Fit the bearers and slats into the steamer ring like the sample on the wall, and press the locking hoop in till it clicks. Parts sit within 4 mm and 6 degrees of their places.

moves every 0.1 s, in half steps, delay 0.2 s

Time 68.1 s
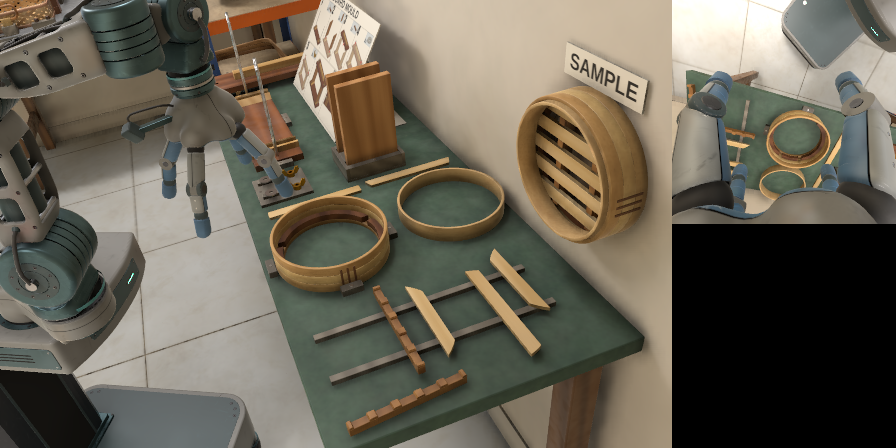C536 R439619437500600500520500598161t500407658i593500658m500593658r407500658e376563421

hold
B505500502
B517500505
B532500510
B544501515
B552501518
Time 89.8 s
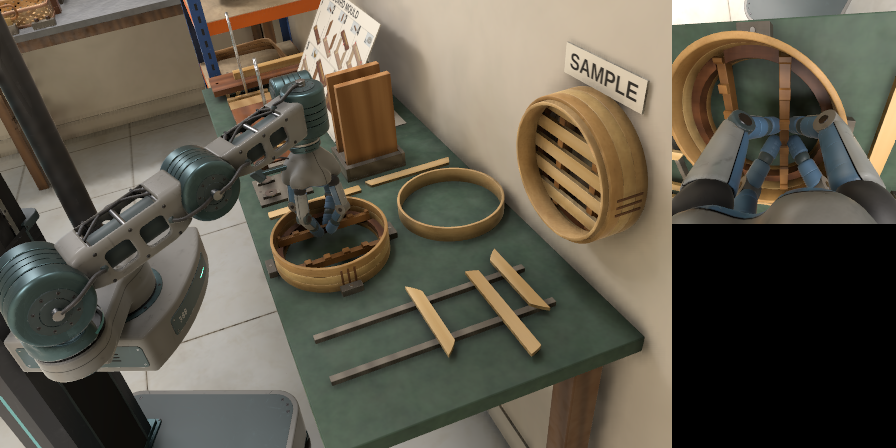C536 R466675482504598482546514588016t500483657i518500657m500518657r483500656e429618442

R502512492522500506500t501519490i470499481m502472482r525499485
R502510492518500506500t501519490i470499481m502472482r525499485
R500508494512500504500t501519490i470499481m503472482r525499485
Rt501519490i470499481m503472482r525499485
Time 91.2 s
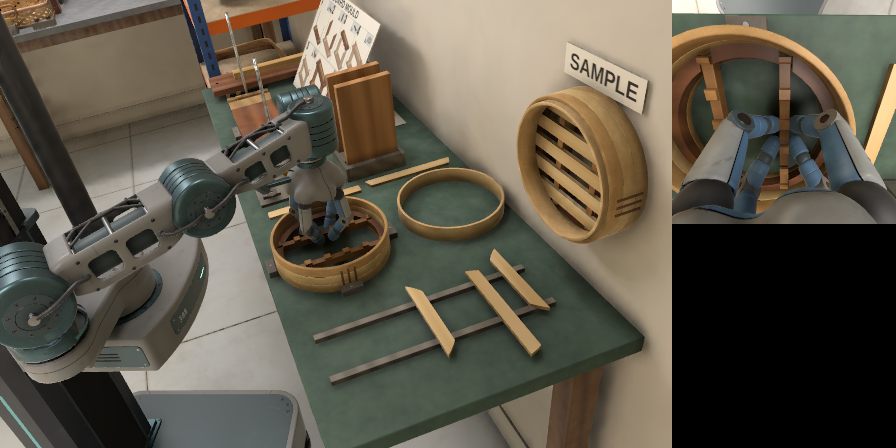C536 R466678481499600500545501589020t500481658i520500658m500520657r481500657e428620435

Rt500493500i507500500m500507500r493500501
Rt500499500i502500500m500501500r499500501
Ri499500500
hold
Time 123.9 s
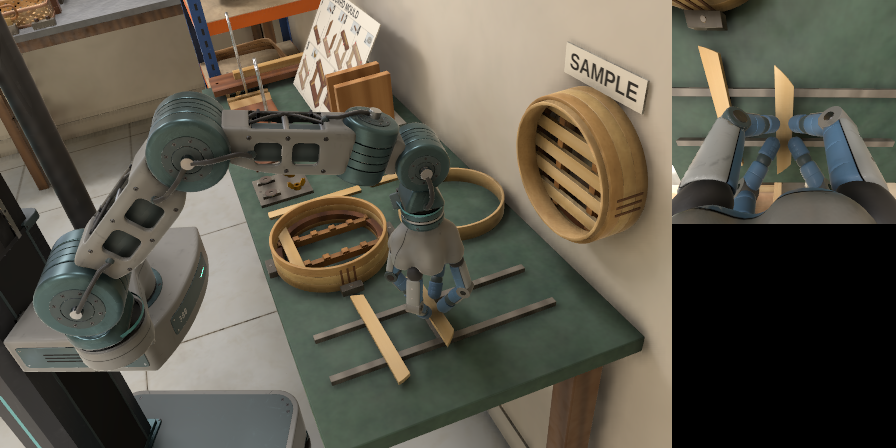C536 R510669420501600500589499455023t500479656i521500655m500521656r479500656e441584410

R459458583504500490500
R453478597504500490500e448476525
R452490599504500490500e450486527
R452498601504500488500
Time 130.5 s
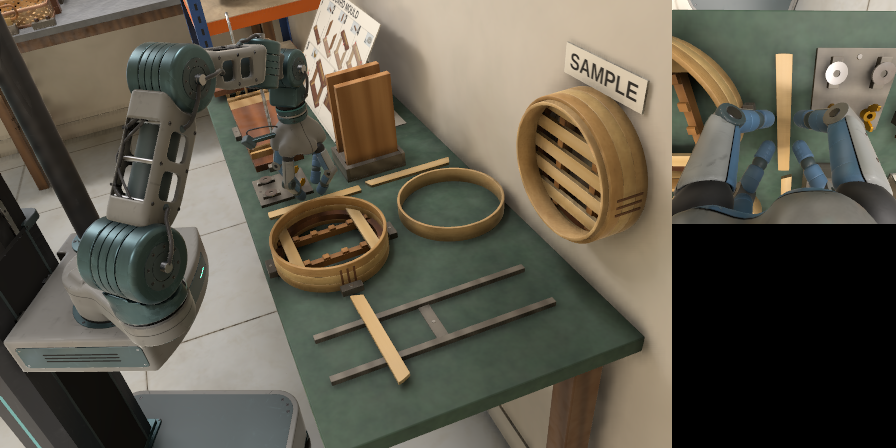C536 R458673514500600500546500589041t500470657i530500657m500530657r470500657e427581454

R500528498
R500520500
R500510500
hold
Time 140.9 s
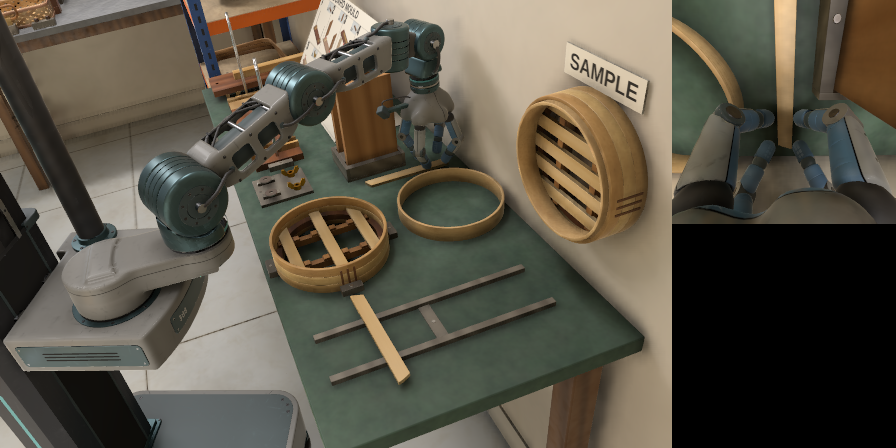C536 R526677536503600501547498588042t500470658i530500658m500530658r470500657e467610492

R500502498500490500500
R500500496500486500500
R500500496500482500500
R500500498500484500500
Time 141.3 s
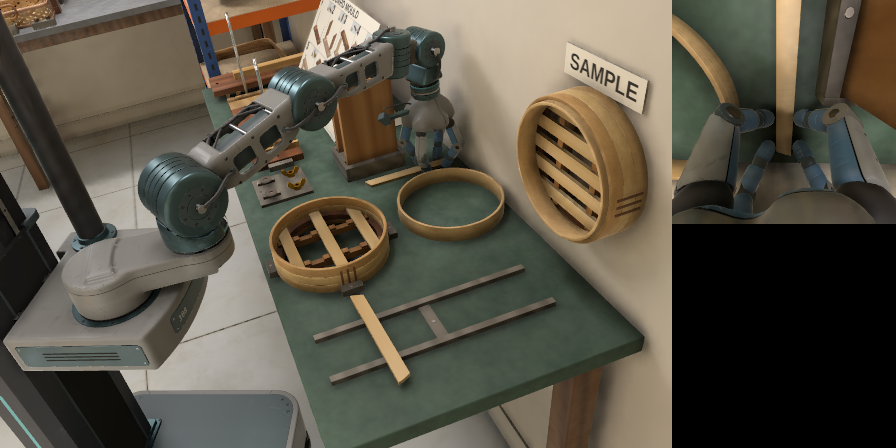C536 R526679536503600501544498590042t500470658i530500658m500530658r470500657e467612491

R500498498500488500500
R500498498
R498494498
R498482496
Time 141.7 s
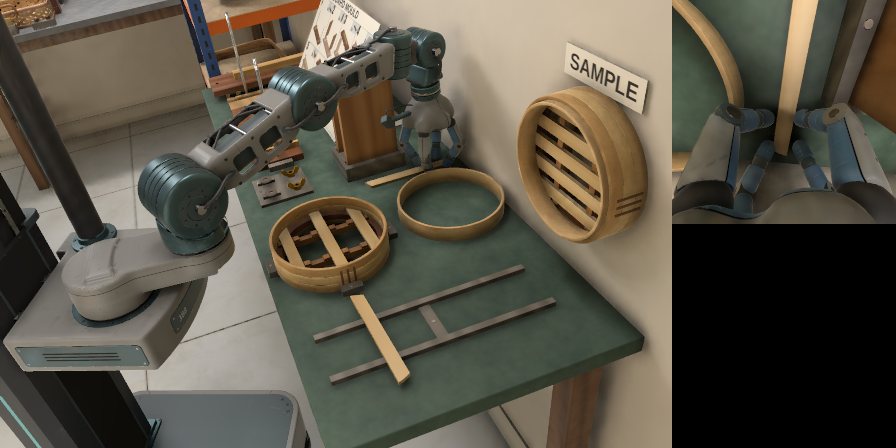C536 R526680536503600501533498594042t500470658i530500658m500530658r470500657e467612491

R496470490500504502500
R486464482498506504500
R470466478498506504500
R456476477498506504500
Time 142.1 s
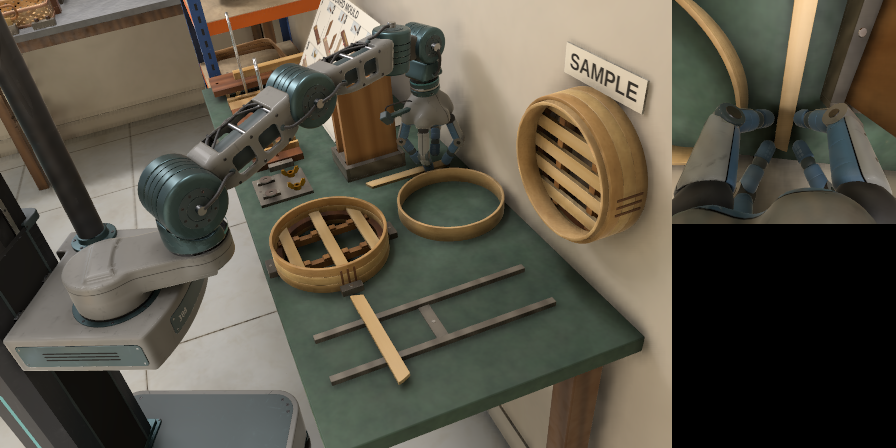C536 R526676535503600501534498594042t500470658i530500658m500530658r470500657e467610489

R450484475
R456492479500502502500
R466494485e484482470
R482496490
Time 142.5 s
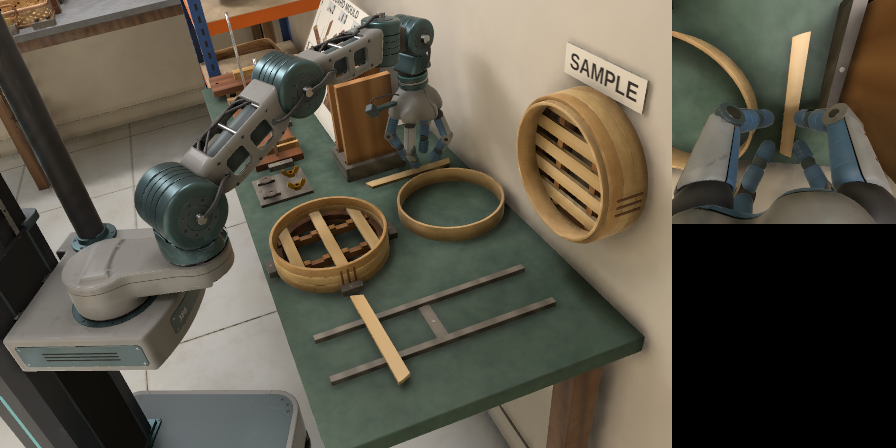C536 R517671530501600500537500593042t500470658i530500658m500530658r470500657e463601482

hold
hold
hold
R498518508500506500500t500494500i506500500m500506500r494500500
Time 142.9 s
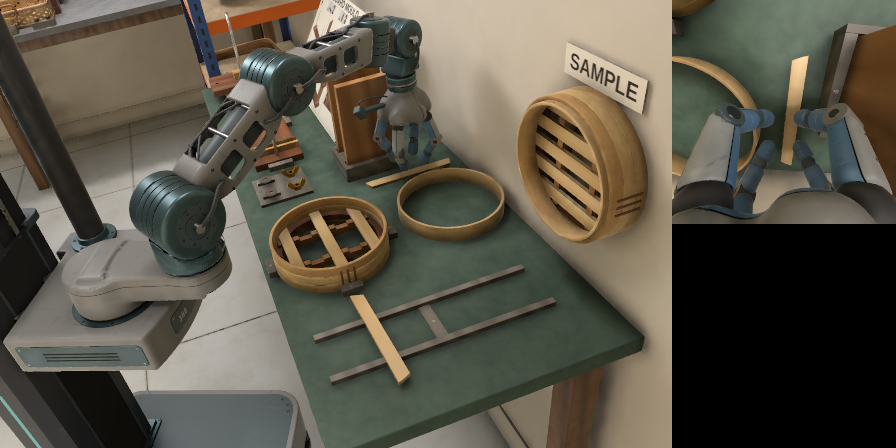C536 R513670528501600500538500593042t500470658i530500658m500530658r470500657e460598478

R498534514500510500500
R498542512500508500500
R500536508500504500500t500499500r498500500
R498528504
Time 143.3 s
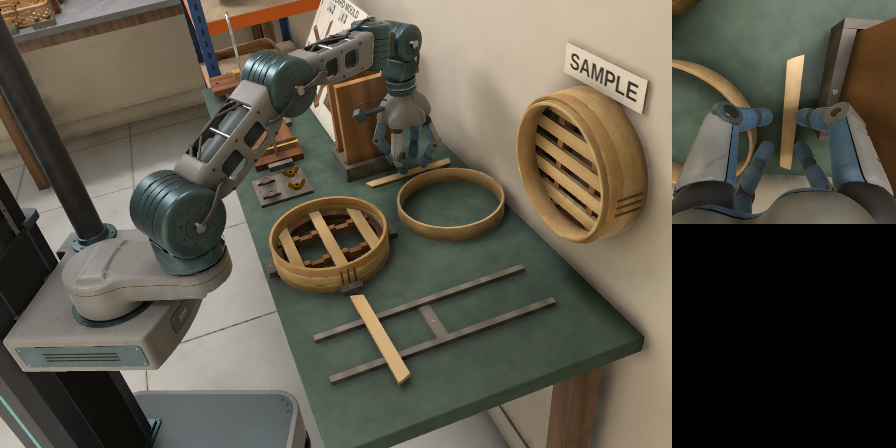C536 R512673529500600500541500591050t500465658i534500658m500534658r466500657e461599480

R500522502
R500512500
hold
R498504502
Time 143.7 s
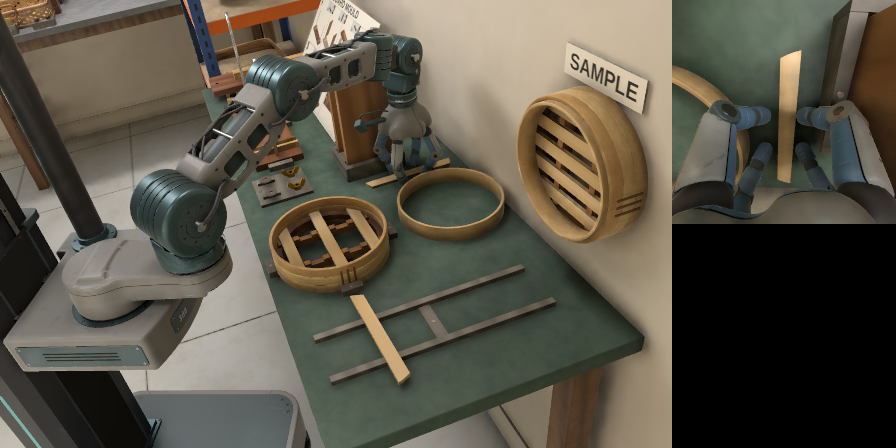C536 R512680530500600500543500590053t500464658i535500657m500536658r464500657e462602481

Ri502500500
Rt500505500i496500500m500494500r505500500
Ri495500500
Rt500505500r505500500
R500504500t500505500i495500500m500494500r505500500
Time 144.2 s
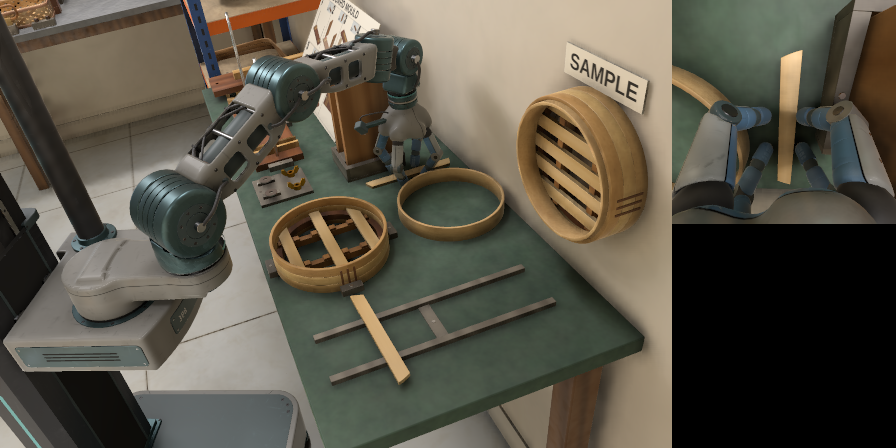C536 R512680530500600500543500591049t500466658i533500657m500534658r466500657e462602480

Rt500505500i495500500m500494500r505500500
Rt500505500i495500500m500494500r505500500
Rt500505500i495500500m500494500r505500500
Rt500505500i499500500m500494500r501500500
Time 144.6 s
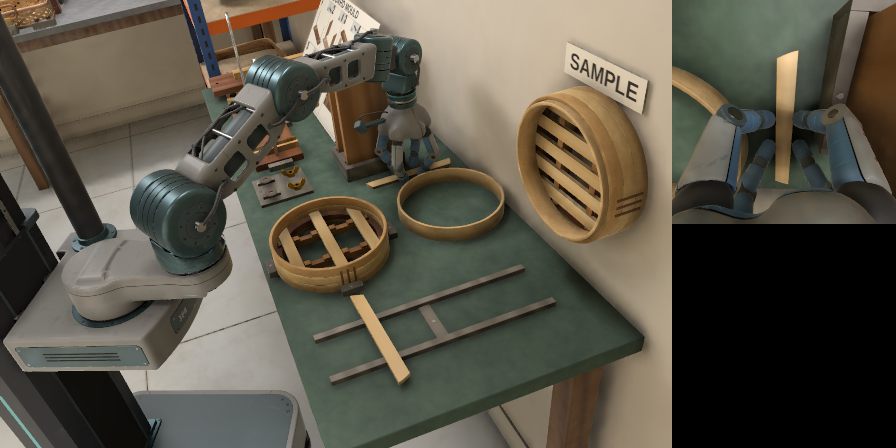C536 R512680531500600500543500591038t500472658i528500657m500529658r472500657e461602481

Rt500505500m500494500r499500500
Rt500503499i495500498m500495498r505500498
Rt500505497i490500496m500491496r511500496
R500504498t500506497i489500496m500490495r512500496
R500500498i491500497m500491496r508500497
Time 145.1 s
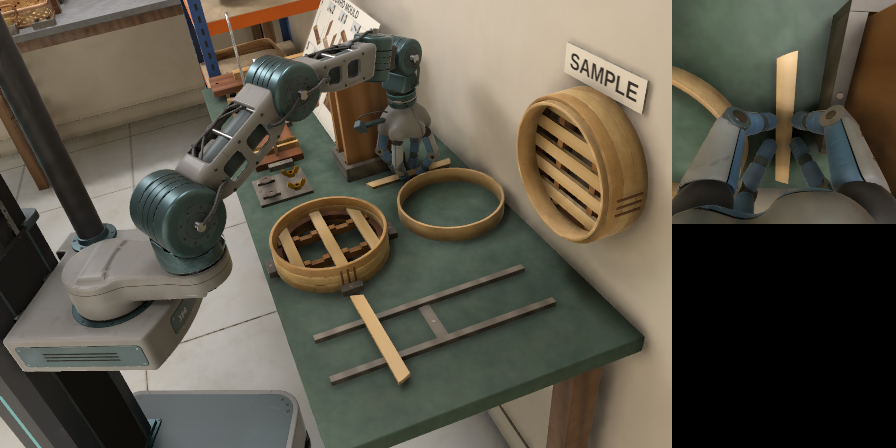C536 R512680531500600500543500590029t500476658i526500657m500524658r474500657e461602481

Rr506500498
R500500498t500503499i493500498m500493498r507500498
R500496498t500504499i492500497m500492497r508500497
R500490498t500505498i491500496m500491496r510500496
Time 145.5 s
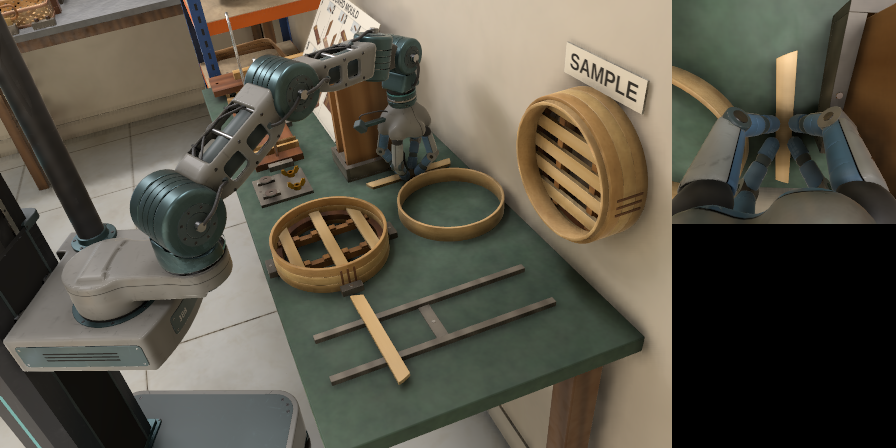C536 R512679531500600500543500590022t500480656i522500656m500520656r478500656e461602481

R500472500t500506497i490500495m500490495r511500495
R500452500500502500500t500507497i489500495m500489495r512500495
R494430494500512502500i487500494m500487494r513500494
R486418482498524502500t500508496i486500493m500486493r514500493
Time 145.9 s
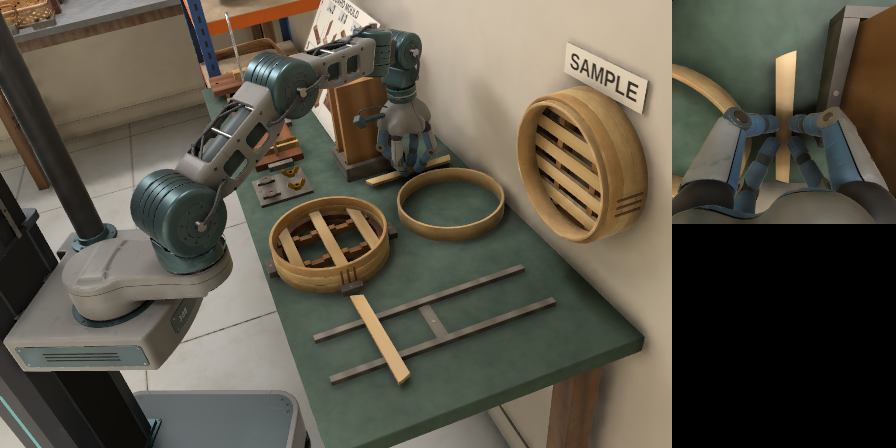C536 R512675530500600500543500590022t500479656i521500656m500520656r478500657e461601481

R465426455498544504500t500509496i485500493m500485493r516500493
R441444429496560506500t500510495i484500492m500484492r517500492
R429466409496566506500i483500491m500483491r518500491
R423484405496566506500t500511494i482500490m500482490r519500490
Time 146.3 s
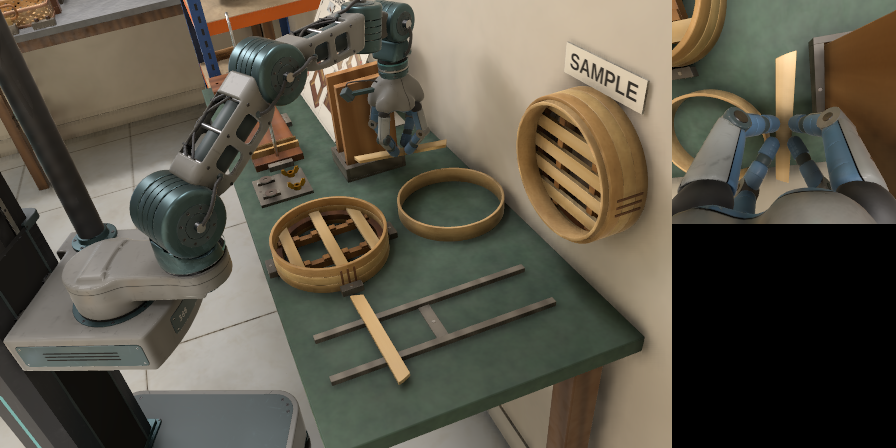C536 R507660524498600499563502578021t500479656i521500656m500520657r478500657e458592476

R420496403494568508500t500512494i480500490m500481489r520500489
R420500403494568508500
R421502405492568508500
R420500403492568506500e445466421
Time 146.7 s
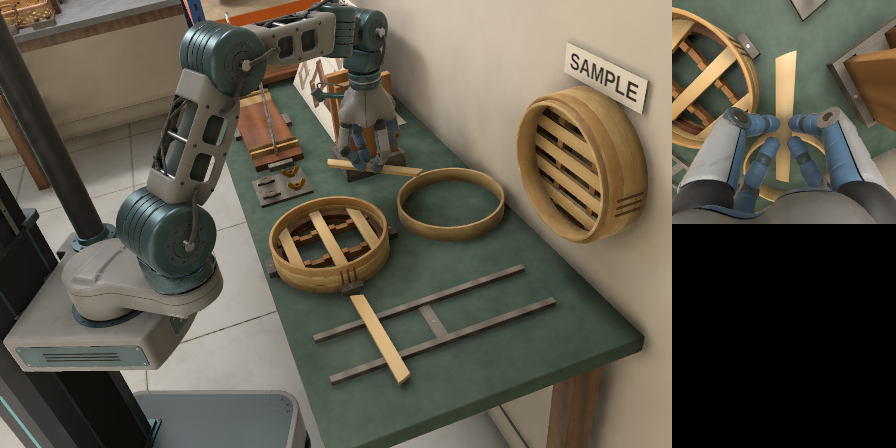C536 R491657504494600498592506538021t500479656i521500656m500520657r478500657e446578458

R421502405490568506500e443472421
R423504405490566506500
R431510415490560506500
R441518429492550506500
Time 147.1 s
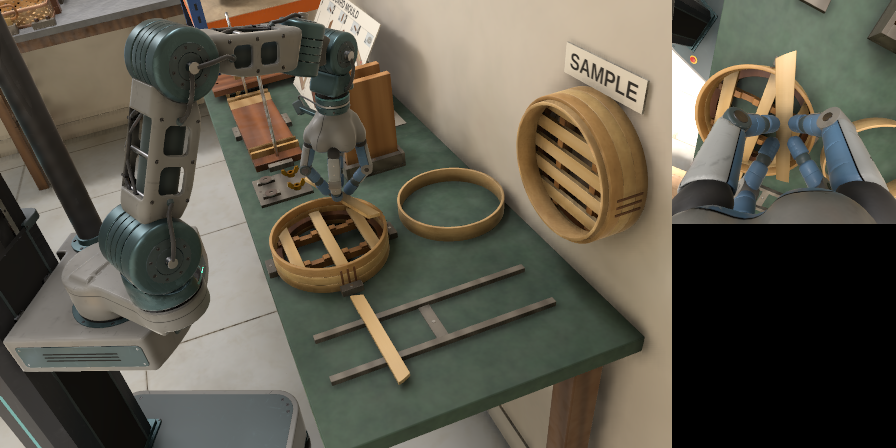C536 R474657484490599496599510489021t500479656i521500656m500520657r478500657e434570440

R459526451494536504500
R478530472496522502500
R490520488
hold
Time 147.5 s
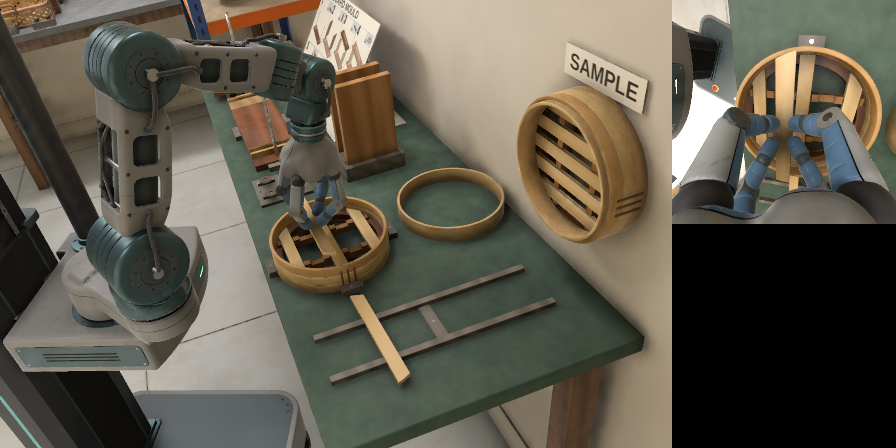C536 R463661471486599495590511457021t500479656i521500656m500520657r478500657e425566430

hold
hold
R500500502500498500500
R500500502500496500500
R500504502
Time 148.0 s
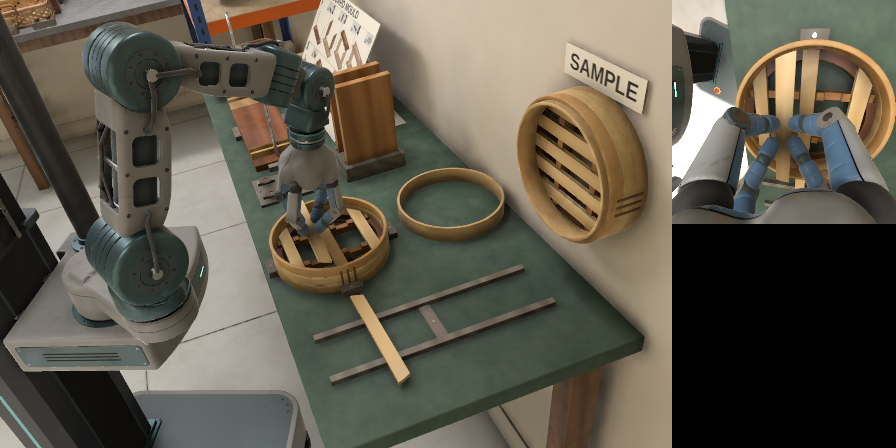C536 R462663470486599495589511455021t500479656i521500656m500520657r478500657e425566429

R500512500
R496522500
R494530498
R492530496
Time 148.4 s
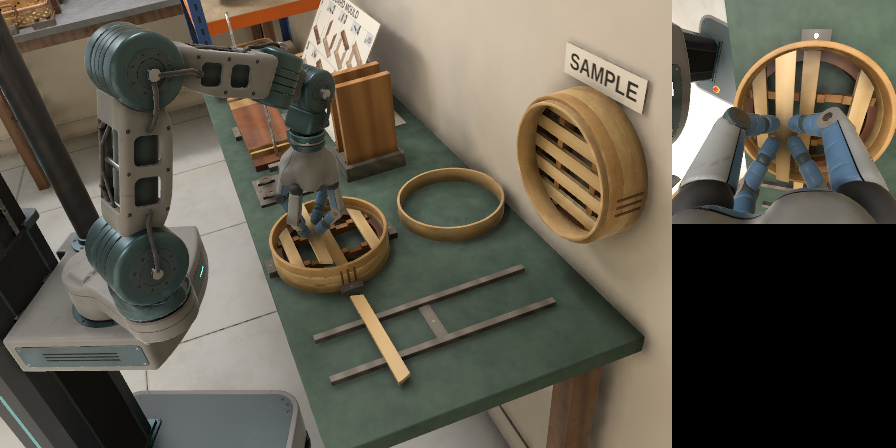C536 R462665470486599495589511457021t500479656i521500656m500520657r478500657e425566430

R492528496
R496520500
R500512500
R500506500502500496500
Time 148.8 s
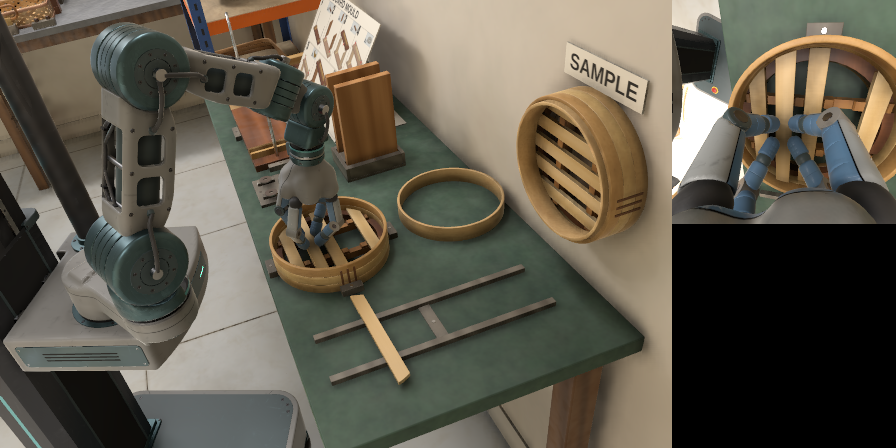C536 R461671470486599495589511457021t500479656i521500656m500520657r478500657e426567431

R500504500504500490500
R496504498506500482500
R492506498508500476500
R494504498506500482500
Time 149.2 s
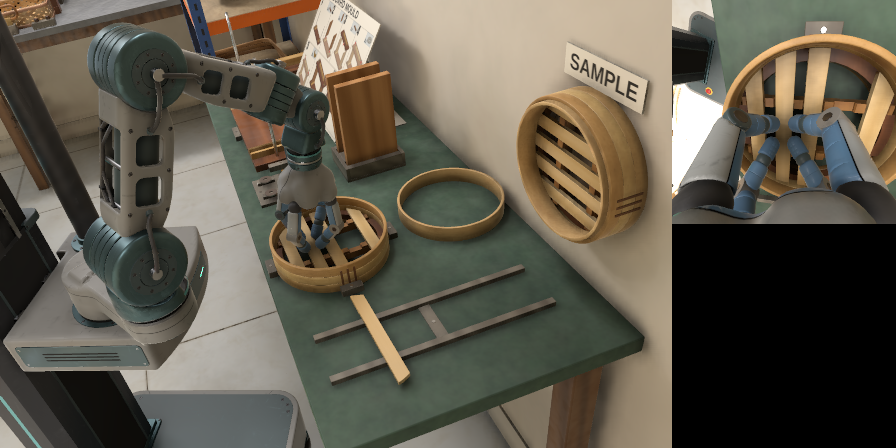C536 R461673470490599497590507457021t500479656i521500656m500520657r478500657e426567431

hold
hold
hold
Rt500507496i487500493m500487493r514500493
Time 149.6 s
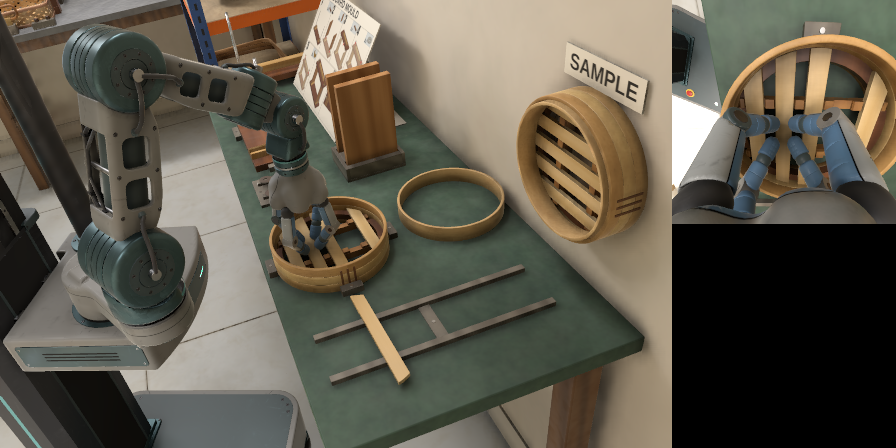C536 R460673470501600500590499457021t500479656i521500656m500520656r478500657e420565428

Rt500499499i498500498m500499498r502500498
Rt500492501i507500501m500508501r494500501
Rt500491502i509500501m500510501r492500501
Ri509500502m500510502r491500502
Rt500497501i504500501m500505501
Rt500497501r498500500
